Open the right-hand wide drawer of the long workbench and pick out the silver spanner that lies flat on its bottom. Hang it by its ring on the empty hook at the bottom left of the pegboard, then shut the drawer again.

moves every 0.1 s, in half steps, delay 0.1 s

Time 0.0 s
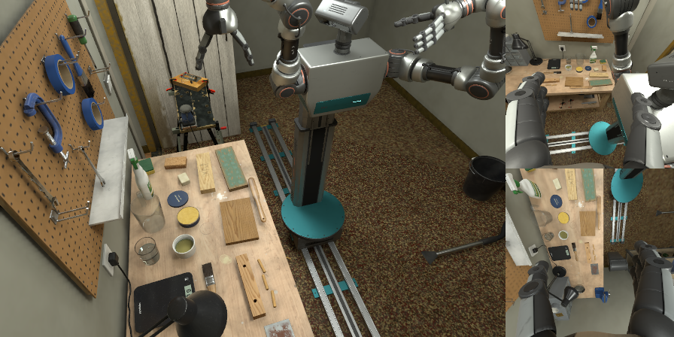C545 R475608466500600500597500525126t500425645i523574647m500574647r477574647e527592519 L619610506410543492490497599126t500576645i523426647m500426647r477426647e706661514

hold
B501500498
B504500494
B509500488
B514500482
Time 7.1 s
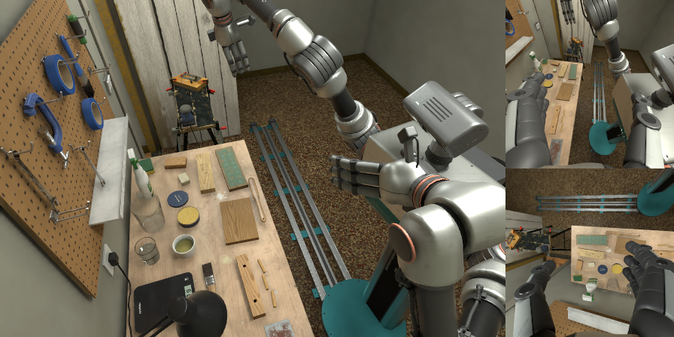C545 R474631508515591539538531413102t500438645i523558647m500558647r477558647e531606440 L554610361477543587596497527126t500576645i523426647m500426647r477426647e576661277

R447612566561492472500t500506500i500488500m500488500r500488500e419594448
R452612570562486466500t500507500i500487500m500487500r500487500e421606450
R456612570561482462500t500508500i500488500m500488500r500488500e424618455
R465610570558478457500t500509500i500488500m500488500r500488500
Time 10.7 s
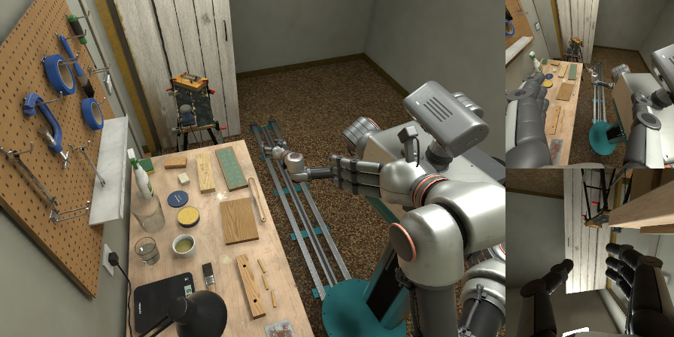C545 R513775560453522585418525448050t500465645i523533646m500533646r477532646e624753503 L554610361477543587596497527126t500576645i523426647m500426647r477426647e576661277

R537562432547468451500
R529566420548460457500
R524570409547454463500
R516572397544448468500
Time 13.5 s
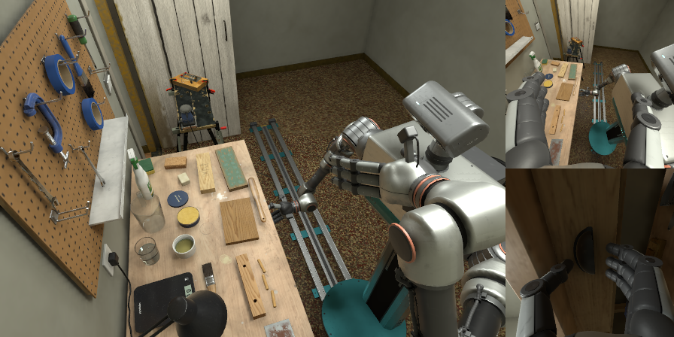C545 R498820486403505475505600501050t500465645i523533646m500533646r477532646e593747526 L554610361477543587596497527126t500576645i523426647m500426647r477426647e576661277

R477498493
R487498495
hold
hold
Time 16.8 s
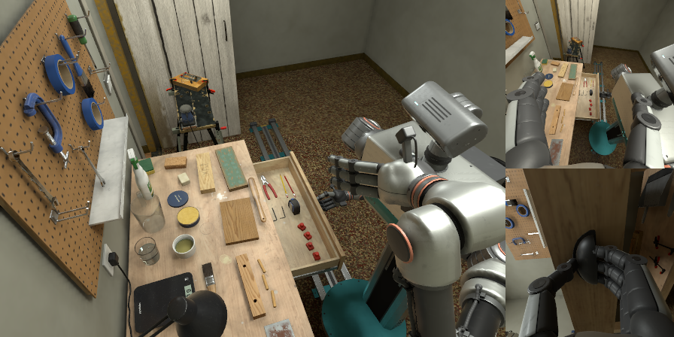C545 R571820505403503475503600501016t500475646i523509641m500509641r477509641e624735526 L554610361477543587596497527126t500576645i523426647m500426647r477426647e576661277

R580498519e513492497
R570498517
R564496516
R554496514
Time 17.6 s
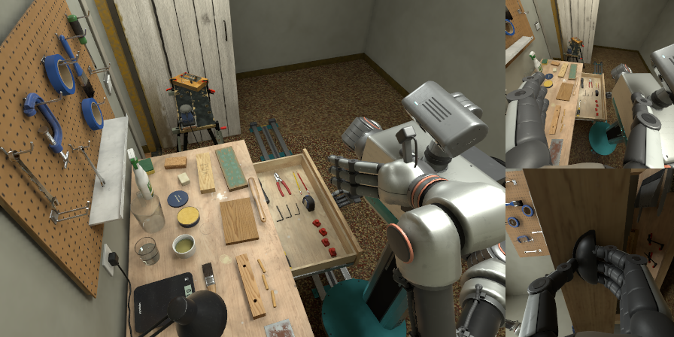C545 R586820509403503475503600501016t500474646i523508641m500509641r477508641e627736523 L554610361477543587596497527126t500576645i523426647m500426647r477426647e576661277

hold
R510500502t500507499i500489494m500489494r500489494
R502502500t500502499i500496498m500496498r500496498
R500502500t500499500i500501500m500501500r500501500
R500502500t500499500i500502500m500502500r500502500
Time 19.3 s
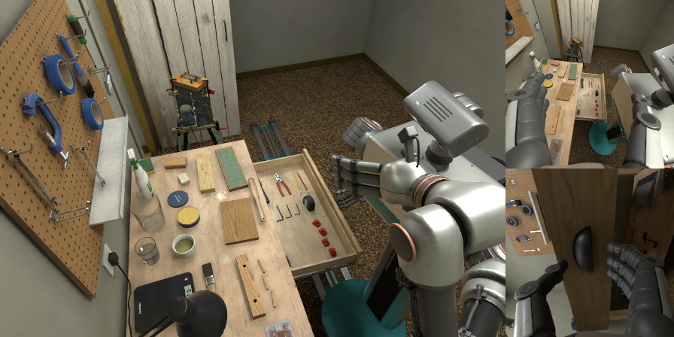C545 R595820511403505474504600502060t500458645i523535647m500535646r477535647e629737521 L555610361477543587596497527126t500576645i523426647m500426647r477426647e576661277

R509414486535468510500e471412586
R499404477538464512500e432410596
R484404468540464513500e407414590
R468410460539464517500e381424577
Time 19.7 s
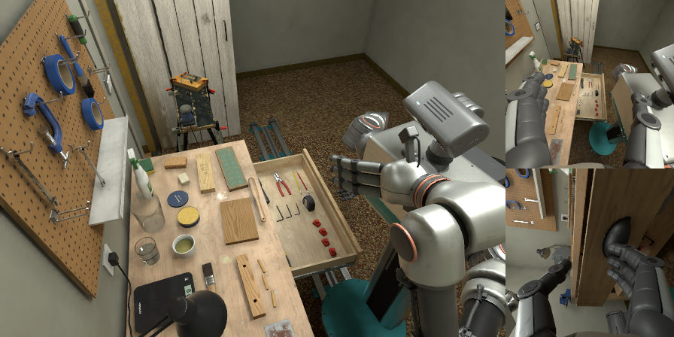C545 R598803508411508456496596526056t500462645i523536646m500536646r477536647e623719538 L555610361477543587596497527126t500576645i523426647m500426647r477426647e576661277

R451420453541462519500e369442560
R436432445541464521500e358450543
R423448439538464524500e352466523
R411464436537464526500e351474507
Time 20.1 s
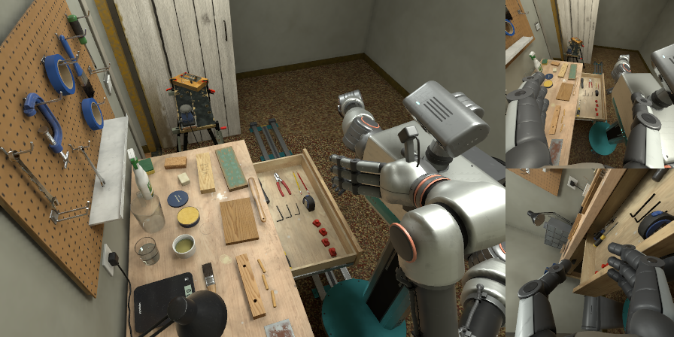C545 R589785497424516437474582551056t500462645i523536646m500536646r477536647e595704552 L554610361477543587596497527126t500576645i523426647m500426647r477426647e576661277

R405484437539466529500e364480493
R405500437536466530500e390480489
R407516439534466530500e423482488
R411532440534468532500
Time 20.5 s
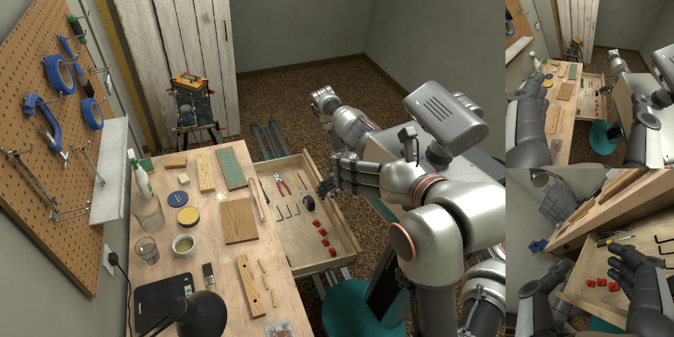C545 R566782481440522423441553561056t500462645i523536646m500536646r477536647e563698551 L554610361477543587596497527126t500576645i523426647m500426647r477426647e576661277

R414546443531468535500
R422556446529468535500
R432562455527472535500
R444562464522476531500
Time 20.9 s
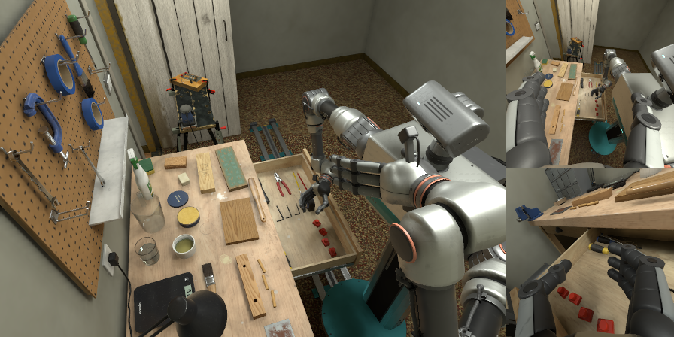C545 R550791469452526416419524554056t500462645i523536646m500536646r477536647e559701549 L554610361477543587596497527126t500576645i523426647m500426647r477426647e576661277

R455558470519480527500
R467552474515484524500
R476542480512486519500
R483534486509490514500
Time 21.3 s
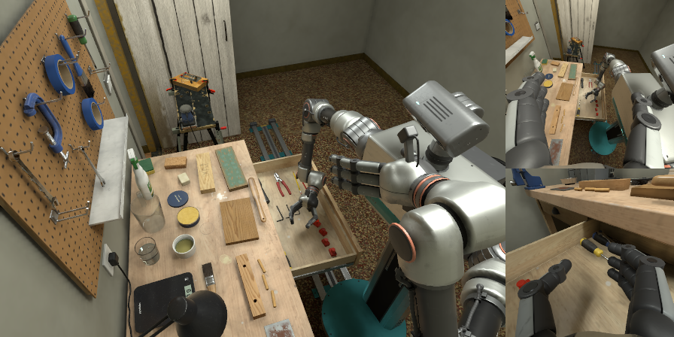C545 R540804462459528413409497542056t500462645i523536646m500536646r477536647e561712546 L554610361477543587596497527126t500576645i523426647m500426647r477426647e576661277

R490520492505494507500
hold
hold
hold
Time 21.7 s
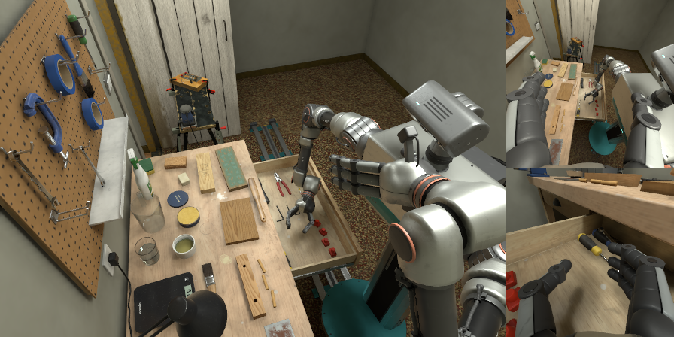C545 R537809460462529412408490537056t500462645i523536646m500536646r477536647e561716545 L554610361477543587596497527126t500576645i523426647m500426647r477426647e576661277

Rt500510500i500505500m500509500r500510500
Rt500518501r500519499
Rt500524497i500505500r500519499
Rt500524496r500519498
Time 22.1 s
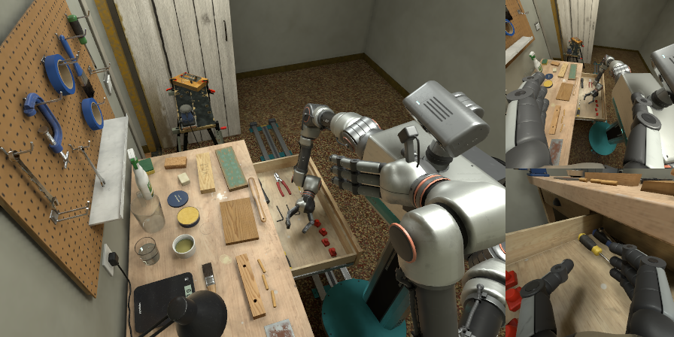C545 R537809460462529412408490537055t500468645i523538647m500541647r477543647e561715545 L554610361477543587596497527126t500576645i523426647m500426647r477426647e576661277

Rt500524493m500501500r500519496
Rt500522493r500519495
Rr500517495
Rt500509497r500512497
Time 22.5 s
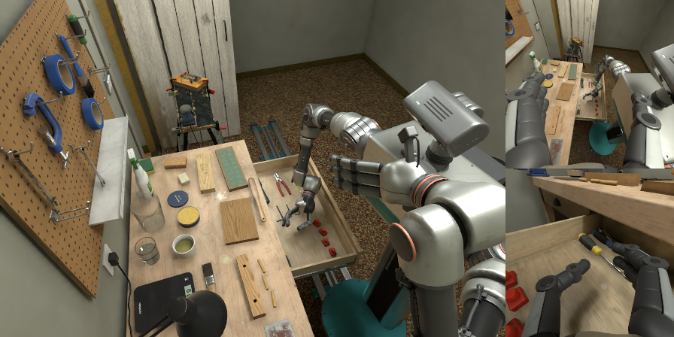C545 R537809460462529412408490537029t500497639i523541646m500544646r477569643e561715545 L554610361477543587596497527126t500576645i523426647m500426647r477426647e576661277

Rr500509498
Rr500507498
Rr500507498
Rr500507498
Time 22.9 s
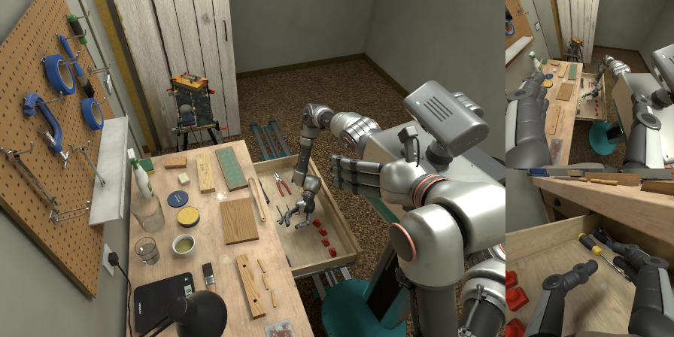C545 R537809460462529412408490537023t500503637i523541646m500544646r477579640e561715545 L554610361477543587596497527126t500576645i523426647m500426647r477426647e576661277

R498502500500502500500r500506498
R490512492500510498500r500506498
R479522483501518496500r500506498
R468530477501522494500r500505498
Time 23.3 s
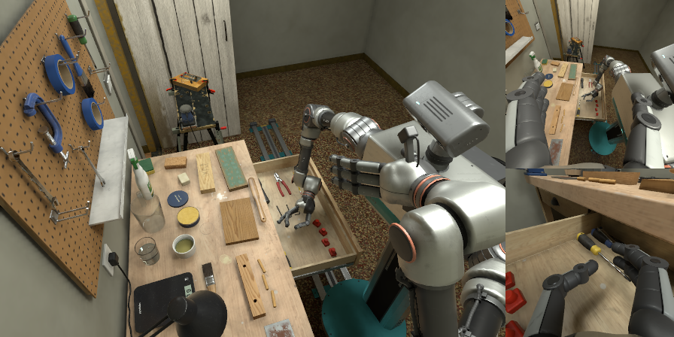C545 R536810459459529414409490540023t500503637i523541646m500544646r477587638e562717544 L554610361477543587596497527126t500576645i523426647m500426647r477426647e576661277

R459534473501524494500r500506497
R449528471501518496500r500506497
R441516469500508498500r500506497
R441512471r500506496
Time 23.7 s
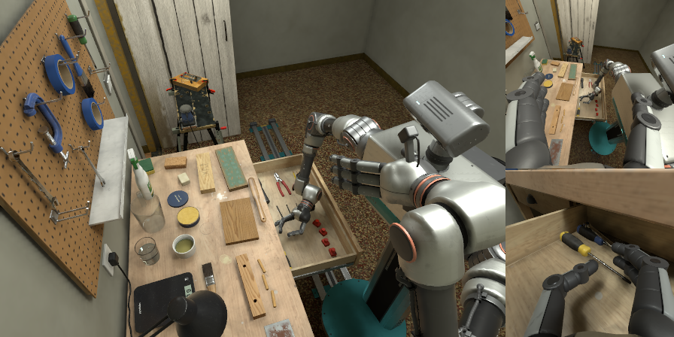C545 R527817453447531421416493553023t500503637i523541646m500544647r477594635e566726540 L555610361477543587596497527126t500576645i523426647m500426647r477426647e576661277

R445514472r500505496
R454514476
R466512478504500499500
R477510483509500498500
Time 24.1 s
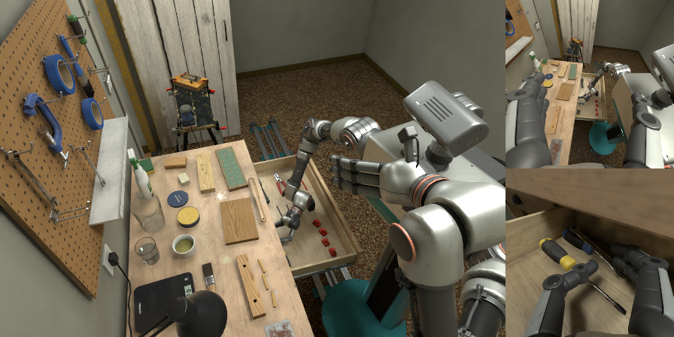C545 R514820447447532421416494554023t500503637i523541646m500544647r477601630e560732535 L554610361477543587596497527126t500576645i523426647m500426647r477426647e576661277

R484508488509498498500
hold
hold
R500500500
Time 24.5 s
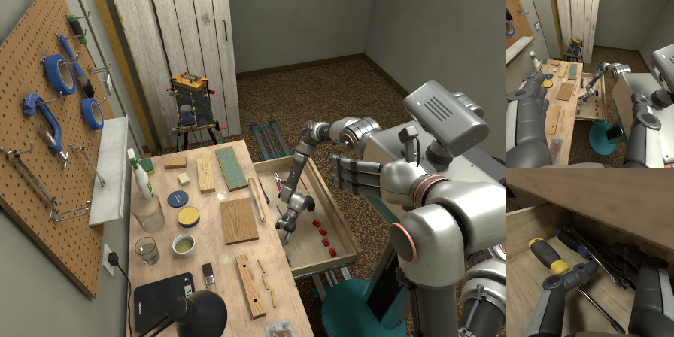C545 R511821444448536422415492553023t500503637i523541646m500544646r477601630e559732534 L554610361477543587596497527126t500576645i523426647m500426647r477426647e576661277

hold
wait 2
R499502494501498504500
R497502485501496506500
R494504482503496505500
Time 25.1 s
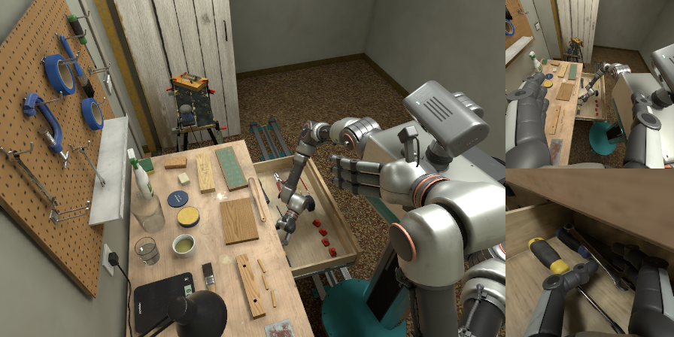C545 R511822443448535422415490552023t500503637i523541646m500544646r477601630e559733533 L554610361477543587596497527126t500576645i523426647m500426647r477426647e576661277

R493506484506496501500
R490506488507498495500
R490510490510498492500
R490512492512500490500
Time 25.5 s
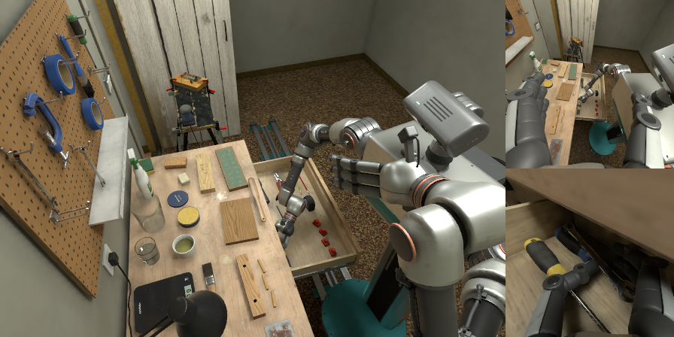C545 R509823440450539423414489550023t500503637i523541646m500544647r477601630e557734532 L554610361477543587596497527126t500576645i523426647m500426647r477426647e576661277

R491510494512500490500
Rt500501500
R498500500502500498500
hold
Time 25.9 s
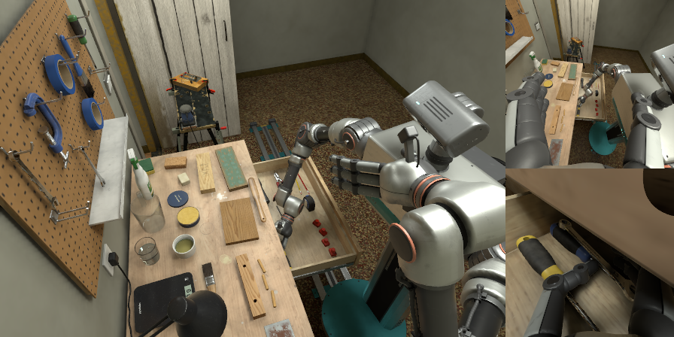C545 R508825439453547425413490549023t500504637i523541646m500544646r477601630e555733532 L554610361477543587596497527126t500576645i523426647m500426647r477426647e576661277

hold
Rm500490500
Rm500487501
Rm500490502
Rm500491502
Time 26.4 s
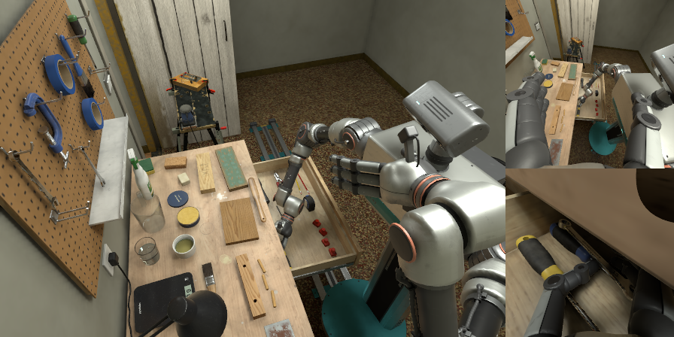C545 R508825439453547425413490549014t500504637i523541646m500536647r477601630e555733532 L554610361477543587596497527126t500576645i523426647m500426647r477426647e576661277

Rm500492503
Rm500492503
Rt500499500m500491502
Rt500498501m500489500
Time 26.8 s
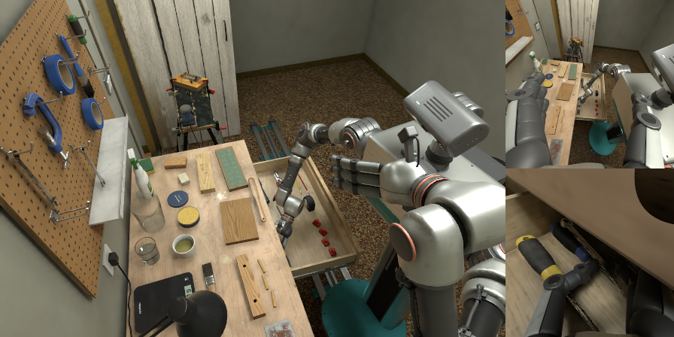C545 R508825439453547425413490549009t500504637i523541646m500531651r477601630e555733532 L554610361477543587596497527126t500576645i523426647m500426647r477426647e576661277

Rt500496502
Rt500496503
Rt500496504
Rt500498503
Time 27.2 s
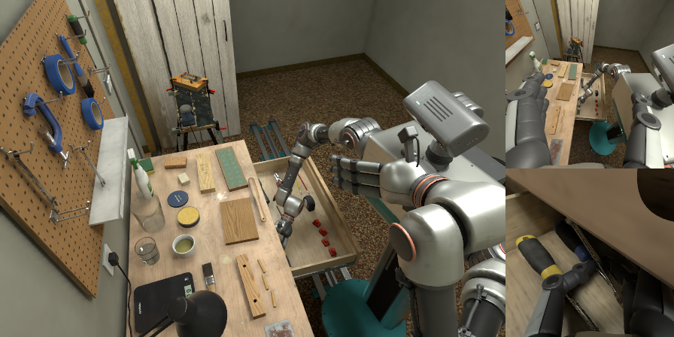C545 R508825439453547425413490549006t500501639i523541646m500525651r477601630e555733532 L554610361477543587596497527126t500576645i523426647m500426647r477426647e576661277

Rt500501502
Rt500504499
Rt500507497
hold
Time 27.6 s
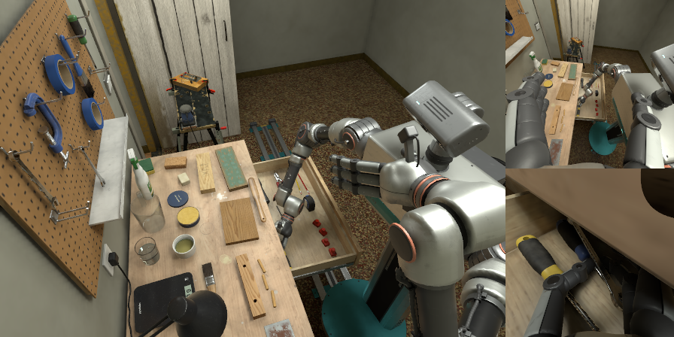C545 R508825439453547425413490549006t500499642i523541646m500523651r477601630e555733532 L554610361477543587596497527126t500576645i523426647m500426647r477426647e576661277

Rt500505497m500496499
hold
Rt500503499
Rt500502499
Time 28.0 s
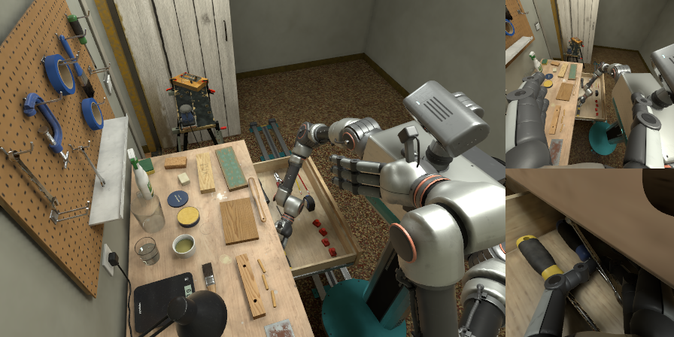C545 R508825439453547425413490549004t500502640i523541646m500523651r477601630e555733532 L554610361477543587596497527126t500576645i523426647m500426647r477426647e576661277

Rt500502498m500492497
Rt500515486m500481494
hold
Rm500485496
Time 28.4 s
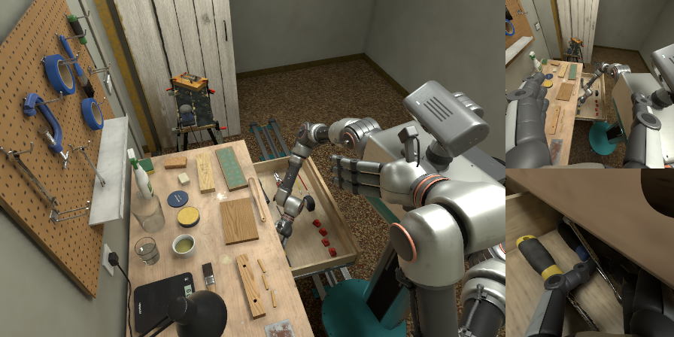C545 R508825439453547425413490549000t500503639i523541646m500520650r477601630e555733532 L554610361477543587596497527126t500576645i523426647m500426647r477426647e576661277

Rt500506495m500491498
Rt500503498m499491497
Rt500501500m499491497
Rm499491497
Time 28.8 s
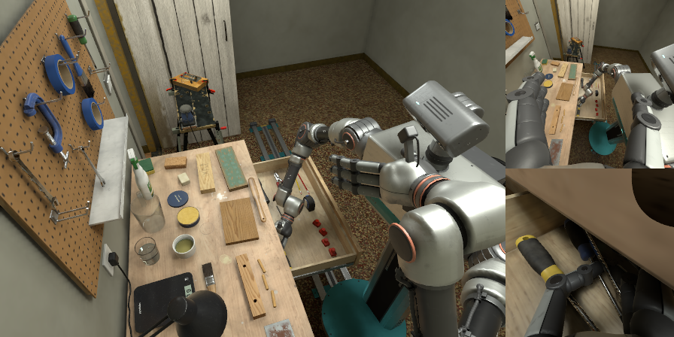C545 R508825439453547425413490549000t500510632i523541646m500517649r477601630e555733532 L554610361477543587596497527126t500576645i523426647m500426647r477426647e576661277

Rt500500501m498492498
hold
hold
R500498500498504500500
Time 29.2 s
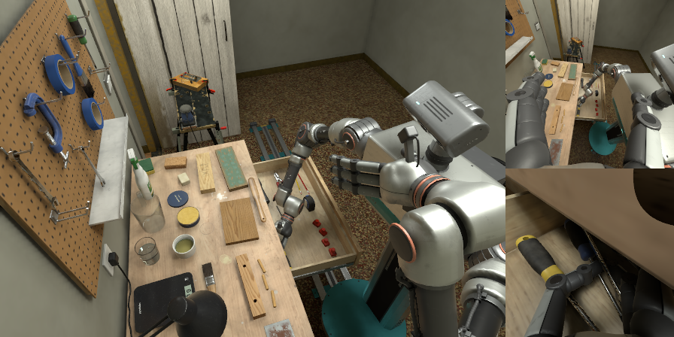C545 R508825439453547425413490549000t500509634i523541646m500517649r477601630e555733532 L554610361477543587596497527126t500576645i523426647m500426647r477426647e576661277

R500496500498506502500
R500494500496510501500
R502492502494514501500
R507488508493516503500
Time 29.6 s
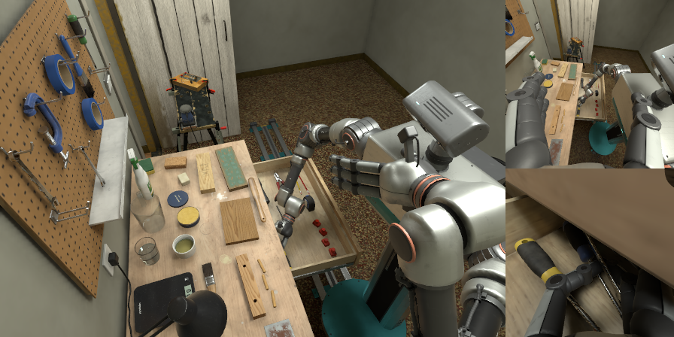C545 R508824439449545427416491553000t500509634i523541646m500517649r477601630e558734532 L554610361477543587596497527126t500576645i523426647m500426647r477426647e576661277

R514486511493518503500
R527484518495516503500
R538482522497510503500
R544482524498504502500
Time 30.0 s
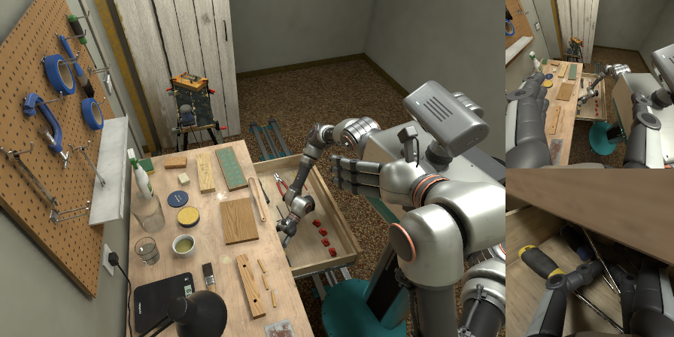C545 R512821443439541432423492564000t500509634i523541646m500517649r477601630e572736535 L554610361477543587596497527126t500576645i523426647m500426647r477426647e576661277

R546486526
R544488524
R541490521
R537492518
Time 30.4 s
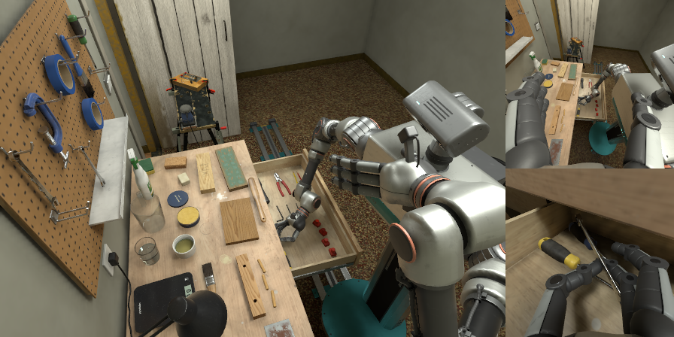C545 R522817448438541432424492565000t500509634i523541646m500517649r477601630e577731539 L554610361477543587596497527126t500576645i523426647m500426647r477426647e576661277

R535494518
R530494515
R524496513
R515498507
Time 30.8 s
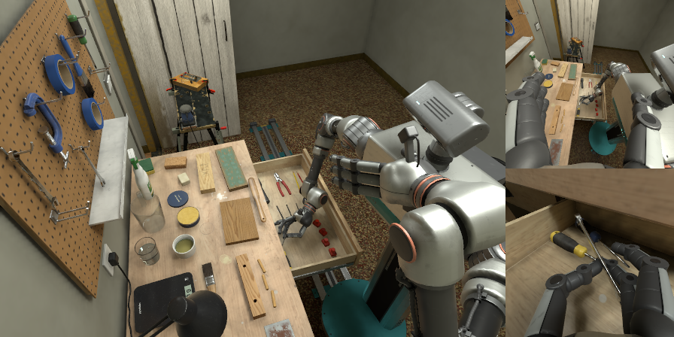C545 R528816451438540432424492565000t500509634i523541646m500517649r477601630e579728541 L554610361477543587596497527126t500576645i523426647m500426647r477426647e576661277

hold
R500500500
hold
hold
R516482493498494500500
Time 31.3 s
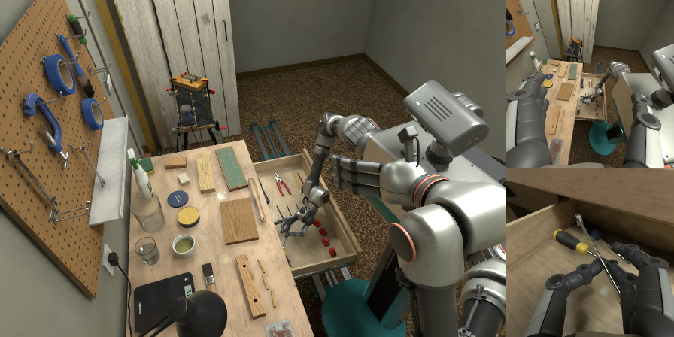C545 R530816452438540432424492565000t500509634i523541646m500517649r477601630e579727542 L554610361477543587596497527126t500576645i523426647m500426647r477426647e576661277

R534462485495488497500
R546444475491482494500
R554430469487476493500
R554418467484474488500
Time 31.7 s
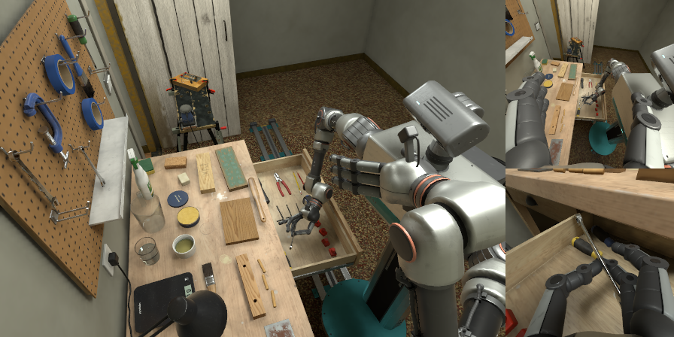C545 R540804447449538423416499554000t500509634i523541646m500517649r477601630e574718546 L554610361477543587596497527126t500576645i523426647m500426647r477426647e576661277

R547410463479474485500
R537402461473478482500
R522398462470482477500
R504396462469488473500
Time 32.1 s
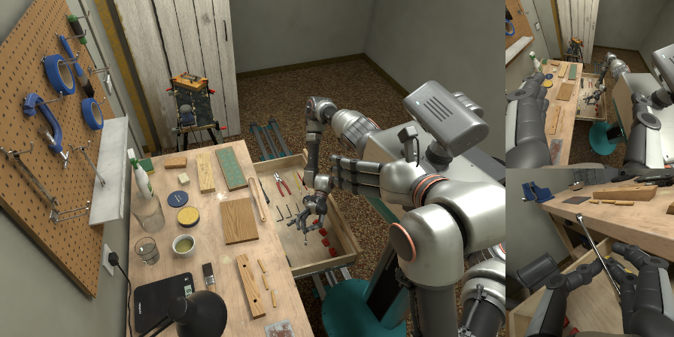C545 R548785440466530411410517541000t500509634i523541646m500517649r477601630e564709548 L554610361477543587596497527126t500576645i523426647m500426647r477426647e576661277

R488396463466494468500
R466402466467500464500
R449408469467504462500
R436414472467510462500
